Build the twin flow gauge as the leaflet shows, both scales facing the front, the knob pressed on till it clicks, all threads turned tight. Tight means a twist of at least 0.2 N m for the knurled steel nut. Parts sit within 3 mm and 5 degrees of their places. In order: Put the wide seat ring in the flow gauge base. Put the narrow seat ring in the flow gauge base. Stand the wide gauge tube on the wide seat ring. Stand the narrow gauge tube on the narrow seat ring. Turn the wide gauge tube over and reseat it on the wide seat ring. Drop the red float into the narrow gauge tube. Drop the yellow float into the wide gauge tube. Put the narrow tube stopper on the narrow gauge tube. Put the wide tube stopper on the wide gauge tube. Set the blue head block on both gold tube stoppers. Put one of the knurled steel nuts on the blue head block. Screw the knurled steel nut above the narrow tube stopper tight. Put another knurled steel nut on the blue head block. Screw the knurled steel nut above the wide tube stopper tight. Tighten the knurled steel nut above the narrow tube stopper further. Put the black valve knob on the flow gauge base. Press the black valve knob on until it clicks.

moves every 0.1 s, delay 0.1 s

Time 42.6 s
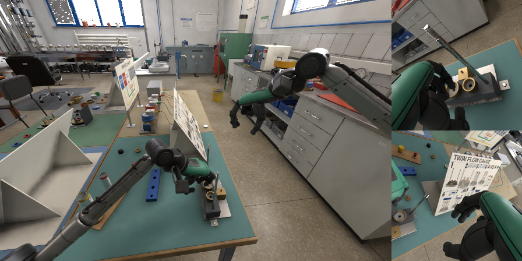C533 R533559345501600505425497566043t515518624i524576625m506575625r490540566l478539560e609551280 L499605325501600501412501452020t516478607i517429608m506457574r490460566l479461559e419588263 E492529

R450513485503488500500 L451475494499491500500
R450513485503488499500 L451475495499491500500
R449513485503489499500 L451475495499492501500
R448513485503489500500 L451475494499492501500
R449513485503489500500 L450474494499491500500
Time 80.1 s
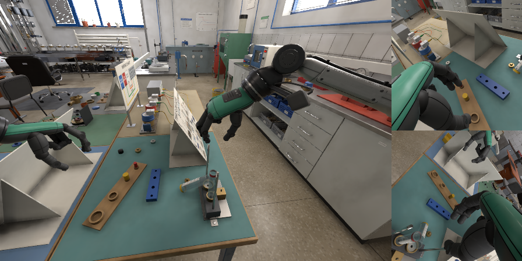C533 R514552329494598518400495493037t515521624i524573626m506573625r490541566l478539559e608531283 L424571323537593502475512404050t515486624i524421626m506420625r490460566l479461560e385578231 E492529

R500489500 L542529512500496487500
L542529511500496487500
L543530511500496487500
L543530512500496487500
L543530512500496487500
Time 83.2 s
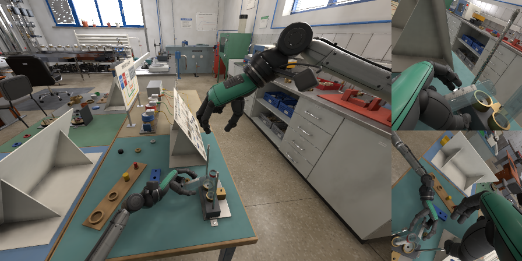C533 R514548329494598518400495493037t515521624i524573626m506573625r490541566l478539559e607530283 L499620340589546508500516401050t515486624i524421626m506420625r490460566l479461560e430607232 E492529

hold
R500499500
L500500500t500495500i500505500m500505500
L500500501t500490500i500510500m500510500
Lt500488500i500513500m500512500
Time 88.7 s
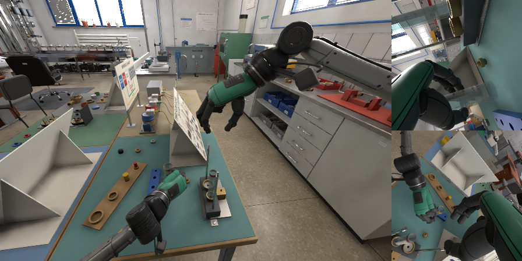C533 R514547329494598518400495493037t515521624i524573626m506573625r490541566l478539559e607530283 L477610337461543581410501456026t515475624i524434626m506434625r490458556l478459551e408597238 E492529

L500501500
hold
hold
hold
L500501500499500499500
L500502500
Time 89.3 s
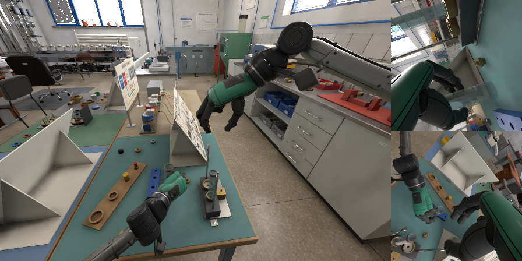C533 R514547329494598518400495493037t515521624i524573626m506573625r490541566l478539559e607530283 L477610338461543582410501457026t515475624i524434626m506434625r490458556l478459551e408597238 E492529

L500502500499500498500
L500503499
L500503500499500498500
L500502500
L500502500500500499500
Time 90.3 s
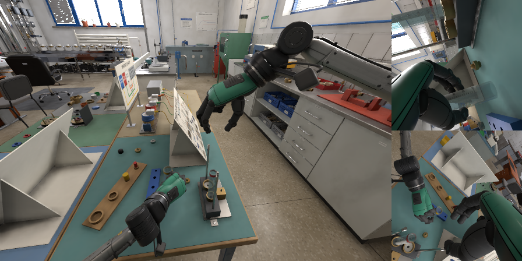C533 R514547329494598518400495493037t515521624i524573626m506573625r490541566l478539559e607530283 L477614338463547580410504457026t515475624i524434626m506434625r490458556l478459551e408597237 E492529

L500505500
L500505499i498512497m501507498r500499499l500499500
L500505499
L500504500
L500500500
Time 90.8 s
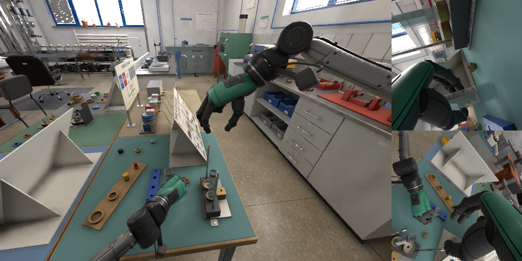C533 R514547329494598518400495493037t515521624i524573626m506573625r490541566l478539559e607530283 L478617338464546581410505457026t514475624i524434626m507434625r490457556l478458551e408598236 E492529

hold
hold
hold
hold
Lt504480495
Lt504481495i498511497m499507498
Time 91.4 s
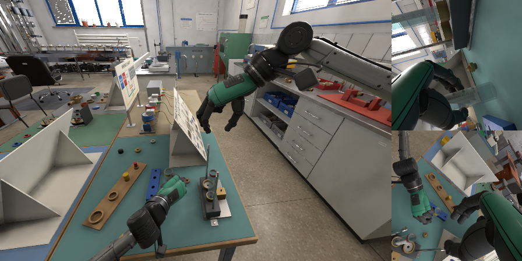C533 R514547329494598518400495493037t515521624i524573626m506573625r490541566l478539559e607530283 L478617338464547581410505457026t514475624i524434626m507434625r490457556l478458551e408598236 E492529

Lt502491498i499505499m500503499
Lt499500500i501500500m501500500
Lt499501500i500499500m500499500
Lt500501500i500498500m500498500
Lt500502500i500498500m500498500
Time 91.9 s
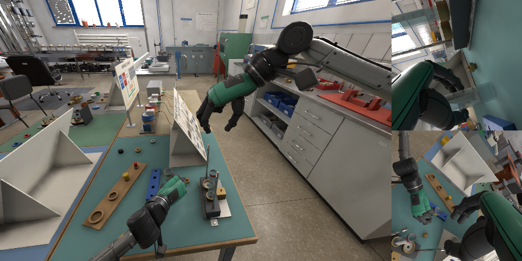C533 R514547329494598518400495493037t515521624i524573626m506573625r490541566l478539559e607530283 L478617338463547580410505457030t514477625i524432626m507433626r490457556l478458551e408598236 E492529

Lt500503500i500497500m500497500
L500499500t501508500i500490500m500491500r500501502l500500502
Lt501510500i500488500m499488500r500502506l501502505
Lt501506500i500491499m499491500r500501505l500502503
Lr500501503l501502505
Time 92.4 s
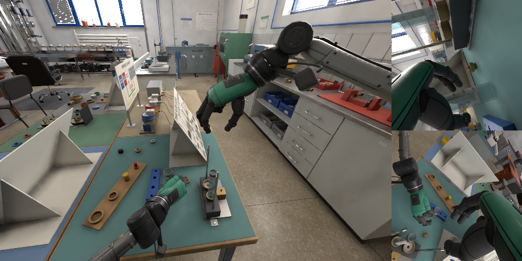C533 R514547329494598518400495493037t515521624i524573626m506573625r490541566l478539559e607530283 L477617338463547580410505457051t515486625i524420626m507421626r490459560l478460555e408598236 E492529

Lr500502503l500500503
Lr500502504
L502498495r500501503l500500502
L505496488r500500502l501501502
L508492482r500499501
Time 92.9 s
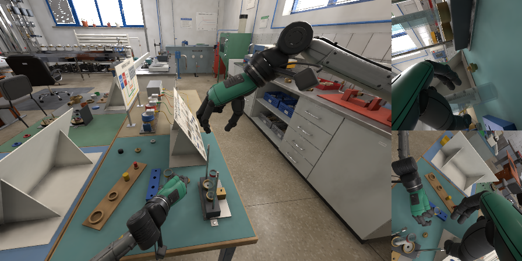C533 R514548329494598518400495493037t515521624i524573626m506573625r490541566l478539559e607530283 L479616335464547581410505457052t515486625i524419625m506420626r490461565l478461559e408598235 E492529

L510488478r500499501
L511484478
L509482481
L506487487
L503494495
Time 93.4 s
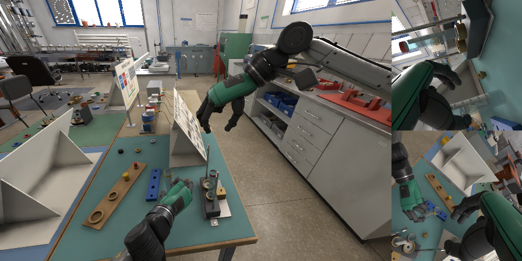C533 R514547329494598518400495493037t515521624i524573626m506573625r490541566l478539559e607530283 L483608325464547581410505457052t515486625i524419625m506420626r490460566l479461559e409599232 E492529

hold
hold
Rt500499500i500501500m500501500 L498499499499499500500
Rt500496500i500503500m500503500 L492496496497498498500
L486493494495496495500
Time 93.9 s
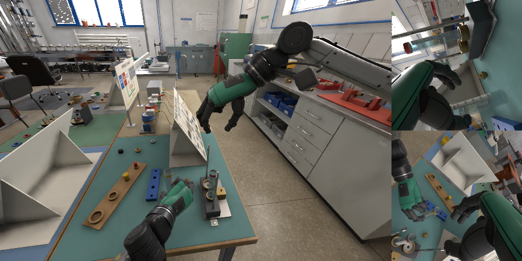C533 R514548329494598518400495493039t515520624i524574626m506574625r490541566l478539559e607530283 L482607324463549579411505455052t515486625i524419625m506420626r490460566l479461559e408599232 E492529

L479491491492494492500
L474489490490492490500
L472487492490491490500
R498501500 L472487495489491490500
R491510502499502500500 L472487499489491489500
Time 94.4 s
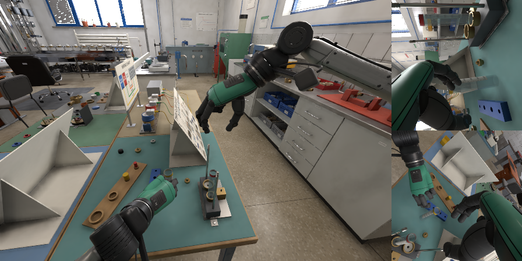C533 R514548329494598518400495493043t515518624i524575626m506576625r490541566l478539559e607530284 L468602320463568564419511442052t515486625i524419625m506420626r490460566l479461559e401595229 E492529

R482521505497503500500 L472486503489491489500
R474529507496504500500 L471486508489491490500
R470534508496505500500 L471486512489491490500
R469536508496506500500 L472487515489491489500
R469536508496506500500e481507515 L472486517489491489500
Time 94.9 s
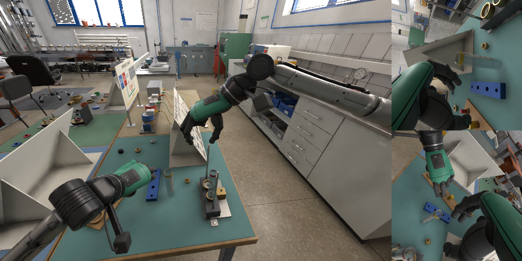C533 R501563333495599511400495502043t515518624i524575626m506576625r490541566l478539559e599534291 L453596323470586542432512427052t515486625i524419625m506420626r490460566l479461559e397590232 E492529

R468536508496506500500 L472486517489491489500
R468536508496506500500 L472486517489491489500
R469536507496506500500 L472487517489492490500
R471534507497506500500 L472486517490492490500
R474530507497505500500 L472487517490492490500
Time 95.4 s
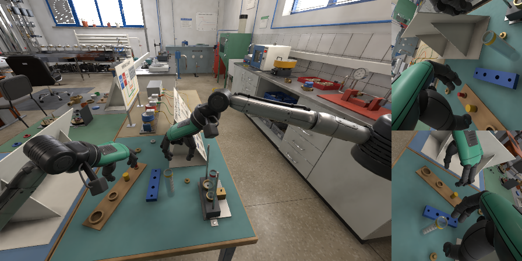C533 R484583336497600503401496513043t515518624i524575626m506576625r490541566l478539559e586540299 L439589332483597519447508415052t515486625i524419625m506420626r490460566l479461559e396586241 E492529

R478526506498504501500 L473488516490492490500
R485523504499503501500e487506505 L476489515491492491500
R492519501 L480490512492493492500
R498510500500501500500 L484492510494495494500
R500503500 L487494508496496496500
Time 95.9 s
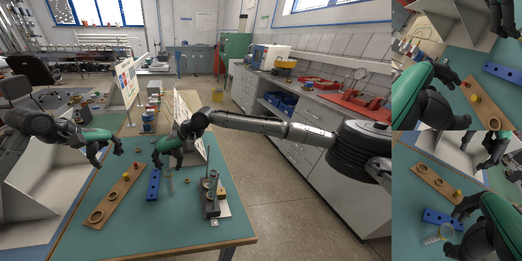C533 R477593338497600500402497518043t515518624i524575626m506576625r490541566l478539559e579543301 L427584339498600502459501409052t515486625i524419625m506420626r490460566l479461559e397581250 E492529

L493496504498498498500
hold
hold
hold
R498509500500499500500
R497518501500498500500
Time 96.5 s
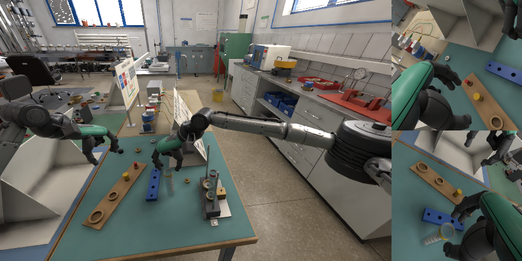C533 R477594338496600501402496518043t515518624i524575626m506576625r490541566l478539559e579544302 L425583340500600500461500408052t515486625i524419625m506420626r490460566l479461559e397581251 E492529

R498520501
R499515500
R500508500
R500503500
hold
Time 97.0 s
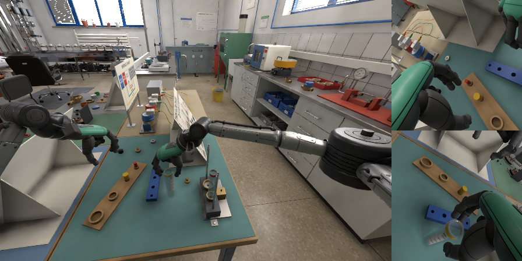C533 R476601339496600500401496516043t515518624i524575626m506576625r490541566l478539559e578548302 L425583340500600500461500408052t515486625i524419625m506420626r490460566l479461559e397581251 E492529

hold
Rt500503500i500497500m500498500
Rt500509500i500491500m500492500 L500500500
Rt500512500i500488500m500488500
Rt500511500i500489500m500488500
Rt500502500i500499499m500495500
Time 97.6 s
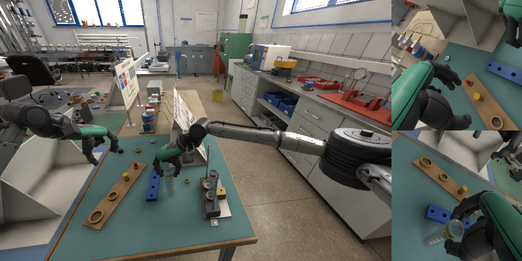C533 R476602339496600501401496516027t515525624i524567626m506567625r490541566l478539559e578548302 L425583340500600500461500408052t515486625i524419625m506420626r490460566l479461559e397581251 E492529

Rt501503499i499496499m500499499
Rt501512497i499494498m500497498r500500498l501501498
Rt502519495i499490498m500493497r500500497
R500498500t502520494i499489497m500492497l501501497
R501488499500499500500t502520494i498488496m499491496r500500497
R503479499500498500500m499490496r500500497l500500498
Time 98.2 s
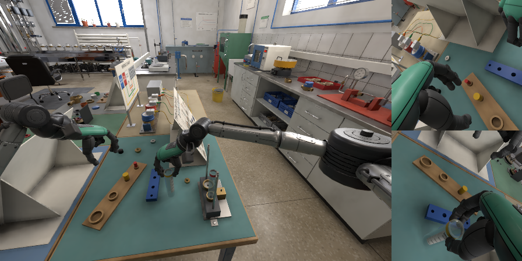C533 R476601339497600500401497516024t515527624i525566626m507566625r490541563l479540557e578547302 L425583340500600500461500408052t515486625i524419625m506420626r490460566l479461559e397581251 E492529

R511477498500492500500l500500498
R521480497500487500500i498488497m500491497r500500497l500500498
R527484496500483500500
R529488496499481500500t502520494r500501497l500501498e514498494
R529489497499481500500
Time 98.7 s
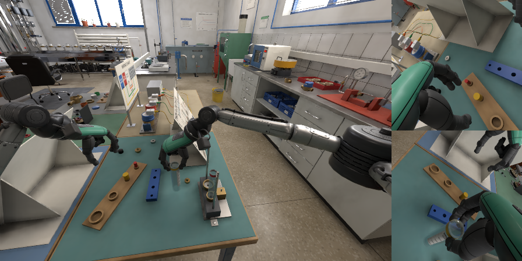C533 R485591337497600500400497495024t515526624i524566626m506565625r490540559l479540554e584545299 L425583340500600500461500408052t515486625i524419625m506420626r490460566l479461559e397581251 E492529

R529489498499481500500
R529490500499481500500r500501498l500501498
R529490502500480500500
R529489505500481500500
R528489506499482500500
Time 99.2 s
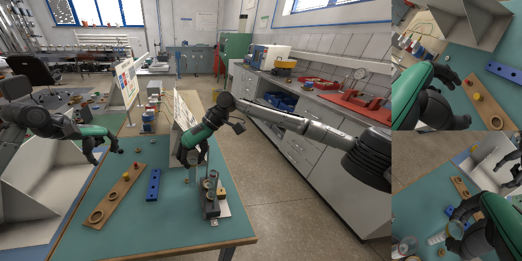C533 R501585337496600499408496460024t515526624i524566626m506565625r490542556l478542551e587545298 L425584340500600500461500408052t515486625i524419625m506420626r490460566l479461559e397581251 E492529

R525491506499483499500e496493503
R521493506500485499500
R516499505500489499500
R510506503499493500500
R505507501
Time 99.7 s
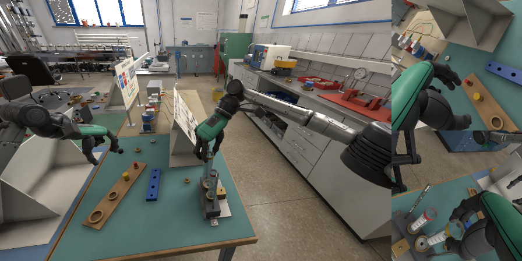C533 R512582340497600498421496438024t515526624i524566626m506565625r490542556l478542551e586544299 L425583340500600500461500408052t515486625i524419625m506420626r490460566l479461559e397581251 E492529

R502502500500499499500
hold
hold
hold
R500502500
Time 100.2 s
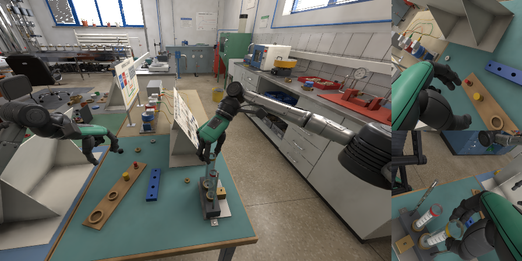C533 R513583340498600497423497437024t515526624i524566626m506565625r490542556l478542551e586544299 L425583340500600500461500408052t515486625i524419625m506420626r490460566l479461559e397581251 E492529

R499504500499501499500
R499505499
R499505499
R500505500
R500505500
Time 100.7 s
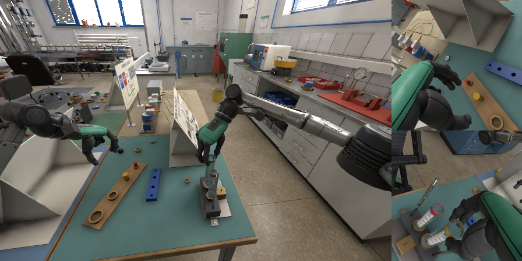C533 R513586340499600497422497438024t515526624i524566626m506565625r490542556l478542551e585545299 L425583340500600500461500408052t515486625i524419625m506420626r490460566l479461559e397581251 E492529

R500505500
R500505499
R500505499
R500505500
R500505500
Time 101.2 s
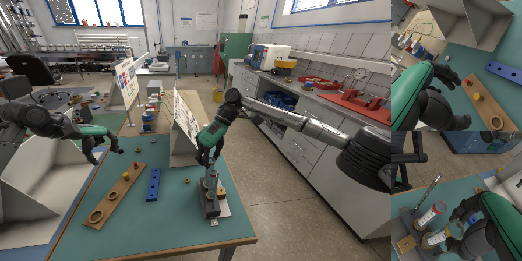C533 R513589340499600497422497438024t515526624i524566626m506565625r490542556l478542551e585546299 L425583340500600500461500408052t515486625i524419625m506420626r490460566l479461559e397581251 E492529

R500505500
R500500500
hold
hold
hold
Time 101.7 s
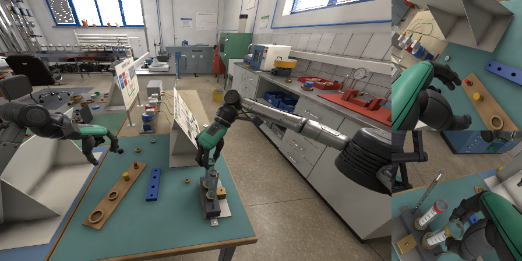C533 R512590340499600497422497438024t515526624i524566626m506565625r490542556l478542551e585546299 L425583340500600500461500408052t515486625i524419625m506420626r490460566l479461559e397581251 E492529

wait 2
R501500500t501519495m500492497r500501500 Lt500499500i500501500m500501500
Rt501509498i499494499m500496499 Lt500494500i500506500m500507500
Rt501500500i500501500m499500500r500499500 Lt500488500i500512500m500512500
Rt500499500m500501500r500499500 Lt500489500i500512500m500511500
Rt500499500i500502500m500502500 Lt500495499i500502500m500503499
Rt500498500i500502500m500502500 Li500501500m500502500
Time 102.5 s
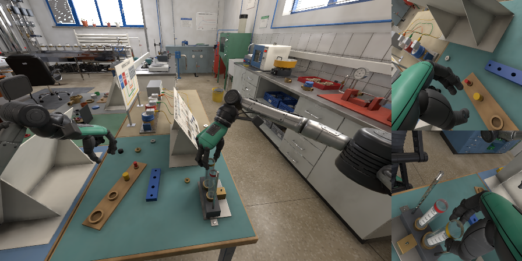C533 R513590340499600497422497438029t515524624i524568626m506567625r490542556l478542551e585546299 L425583340500600500461500408030t515475624i524430625m506431625r490460566l479461559e397581251 E492529

Rt500497500i500503500m500503500 Lt500500499i500501500m500502500
Rt500493500i500508500m500507500r500498502l500499501 Lt500492499i499506499m500506499r500500499l500500499
Rt500496500i500506499r500499506l501498505 Lt500500501i500502500m500501500r500500501l500500501
Rr500499506l500499504 Lt500500501i500501500m500501500r500500501l500500501
Rr500500505l500499503 Lt500502501m500498501
Rl501498503 Lm500499500
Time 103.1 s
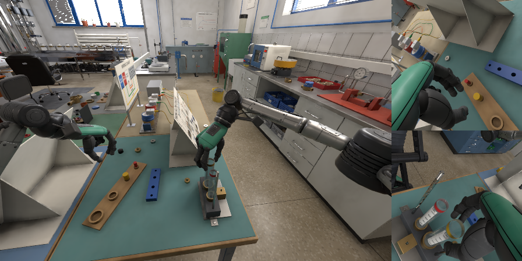C533 R513590340499600497422497438041t515519624i524575625m506574625r490540562l478540555e585546299 L425583340500600500461500408026t515474624i524433625m506434625r490460566l479461560e397581251 E492529

Rr500500502 Ll500500499
R500492500r500500502l501499503 L501505506500503500500
R500480500r500500502 L502513515500507500500
R500466500 L503520523501511499500
R499456500l500501501 L504526529501514499500
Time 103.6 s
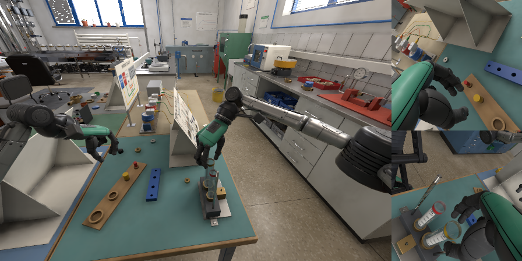C533 R513584340499600497422497438041t515519624i524575625m506574625r490540565l479538559e585544299 L426587344500600500455500411026t515474625i524433625m506433625r490460566l479461559e399580254 E492529

R499449500e496478503 L505528532502515499500
R500448500e493477504 L505529533502516499500
R500450500e492479503 L505528532502515499500
R500456500499500500500e491480503 L505527531502514500500
R500464500 L505525528502513500500
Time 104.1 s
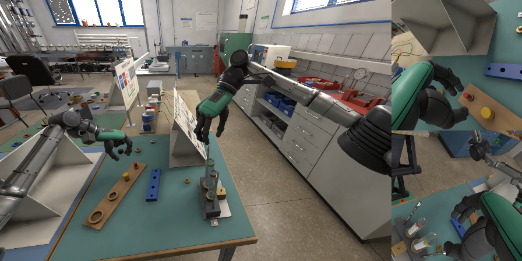C533 R513558340498600497422497438041t515519624i524575625m506574625r490540566l479539559e582533301 L428603361502600501432502427026t515474625i524433625m506433625r490460566l479461559e408576267 E492529

R500471500 L504522525502512500500
R500481500 L503519518502509500500
R500492500 L502518510501505500500
L500513505501502500500
hold
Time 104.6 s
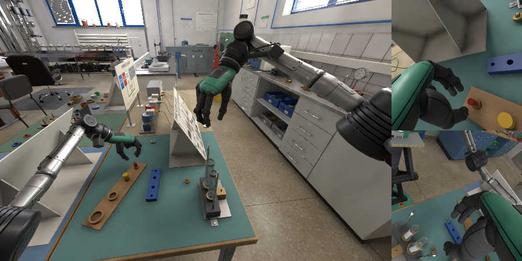C533 R512547340499600496422496438041t515519624i524575625m506574625r490540566l479539559e579529301 L430614371503600502420503440026t515474625i524433625m506433625r490460566l479461559e416570276 E492529

hold
hold
L501501499
L503508496
L504515493
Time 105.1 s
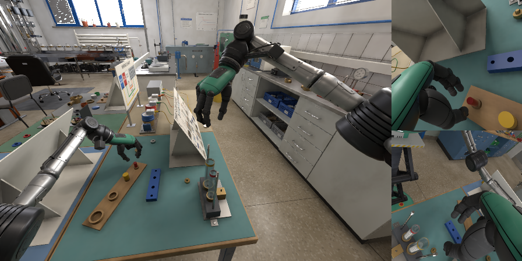C533 R513547340499600496422496438041t515519624i524575625m506574625r490540566l479539559e579529301 L430615371502600502420503440026t515474625i524433625m506433625r490460566l479461559e416571275 E492529

L502518494
L500516497
L500509499
L501503500
hold
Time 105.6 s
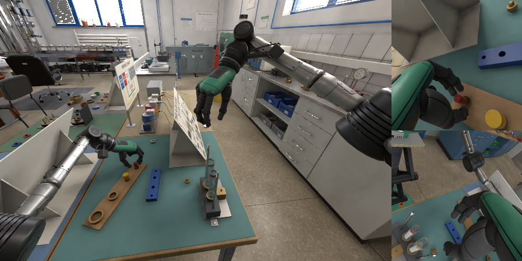C533 R513547340499600496422496438041t515519624i524575625m506574625r490540566l479539559e580529301 L431622369502600502420503440026t515474625i524433625m506433625r490460566l479461559e416574274 E492529

hold
Lt500497500i500502500m500503500
Lt500494500i500504500m500505500
Li500504500m500505500
Lt500495500i500504500m500505500
Lt500495500i500504500m500505500
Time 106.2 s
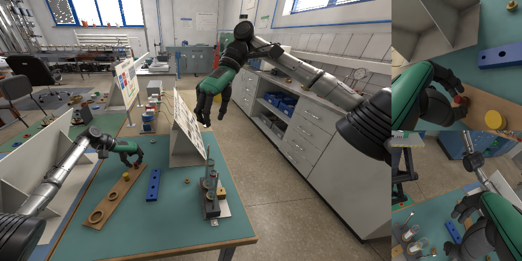C533 R513547340499600496422496438041t515519624i524575625m506574625r490540566l479539559e580529301 L431623369502600502420503440016t515469625i524437625m506438625r490460566l479461559e416574274 E492529

Lt500495500i500504500m500505500
Lt500495500i500505500m500503500
Lt500500499i500505500m500500499
Li500505500
Li500505500
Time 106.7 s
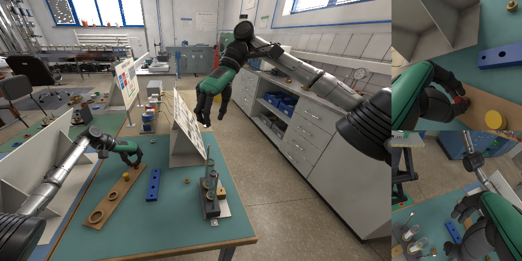C533 R513547340499600496422496438041t515519624i524575625m506574625r490540566l479539559e579529301 L431623369502600502420503440009t516466625i524444625m506440626r490460566l479461559e416574274 E492529

Li500505500
Lt500496499i500501499m500502499r500500499
Lt500492498i499502498m500504498r500500498l500500498
Lt500492498r500500497l501500497
L500498500r500500497
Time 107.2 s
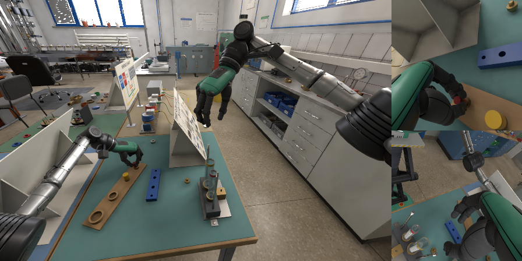C533 R513547340499600496422496438041t515519624i524575625m506574625r490540566l479539559e579529301 L431623369502600502420503440006t515465624i524447624m506440625r490460565l479461558e416574274 E492529

L500490500r500500497l501499497
L500480500r500500497
L499469500m499504499r500500497l500500498
L499462499r500500497l500500498
L500457500
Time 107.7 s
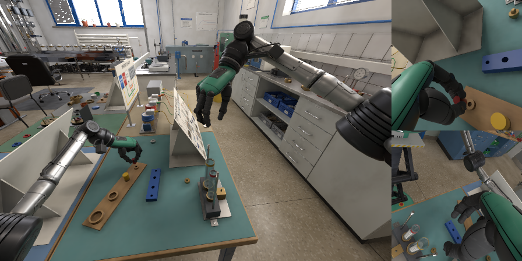C533 R513547340499600496422496438041t515519624i524575625m506574625r490540566l479539559e579529301 L431613369502600503420503440006t515464624i523447624m506440625r491460560l479460554e414572274 E492529

L501457500t500494498m500505498r500499497l500499498
L500459500l500499498
L500465499
L500472500r499499499l500499499
L500478500
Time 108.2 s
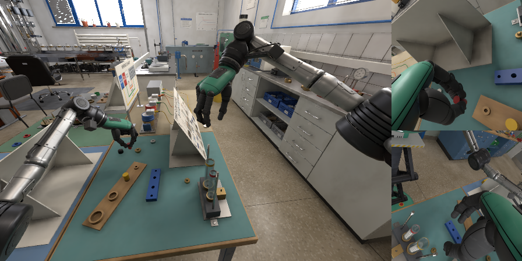C533 R513547340499600496422496438041t515519624i524575625m506574625r490540566l479539559e579529301 L431592369502600503420503440005t515464623i523448624m506440625r491459557l479459552e412566277 E492529

L500488499
L500495500r500499499
hold
hold
R500500500 L500501500
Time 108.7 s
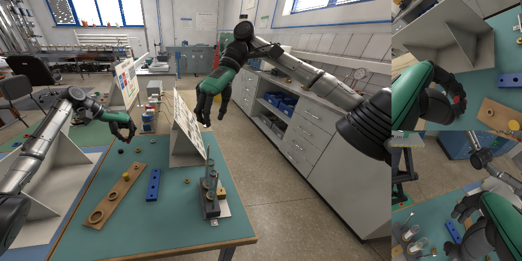C533 R513547340499600496422496438041t515519624i524575625m506574625r490540566l479539559e579529301 L431587369502600502420503440005t515464623i523448624m506440625r490458556l478459551e412564277 E492529

R499505500e496517504 L500506500e500507501
R499514500e492537508 L500514500e500517502
R500523501e490549509 L500523500499500500500e501527503
R500527502e489550508 L500527501i500501500m500506497r500499499e501530503
R500525501e490544507 L500525501e499529502
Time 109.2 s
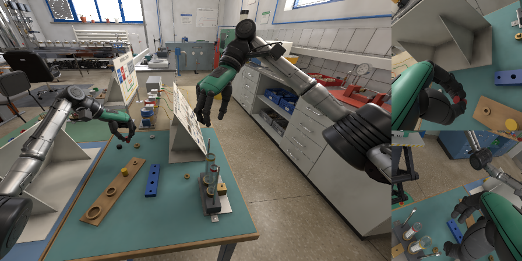C534 R513549338499600496422496438041t515519624i524575625m506574625r490540566l479539559e576540302 L431589367502600501420503440005t515464623i523447624m506440625r490458556l478459551e413566275 E492529

R499520499e492537507 L500520500e498527502
R500518499e494531507 L500518499e498526503
R500517499e497527506 L500517499i500499500m500505498e498526503
R500516499e500523506 L500515499e497525503
R500511498e501519507 L500510499e497524504
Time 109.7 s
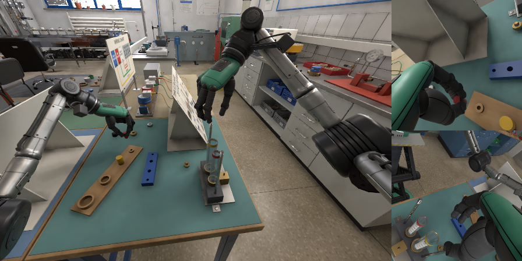C537 R513547333498600496422496438041t515519624i524575625m506574625r490540566l479539559e575545300 L432587362502600502420503440006t515464624i524447625m506440625r490457556l478459551e413568272 E492529

R501502498e500509505 L500502499
hold
hold
hold
L501501500
